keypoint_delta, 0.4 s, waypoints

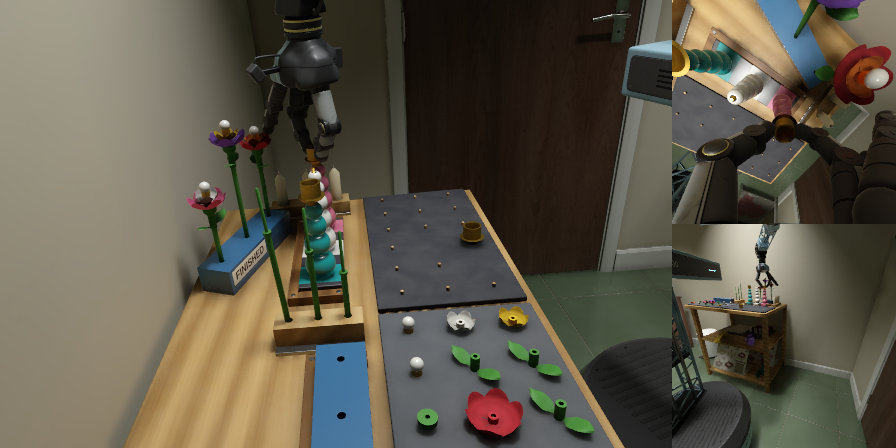R -64 269 828, -3 100 4, -53 -5 85, 24, tips 0 -23 176, 30 119 162, 0 24 178, -30 117 163. Base. Camera 1252, -4 46 89, 100 10 0

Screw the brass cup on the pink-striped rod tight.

R497499499483500511528502494t500521492i500487509m500466485r500491506 B500500500
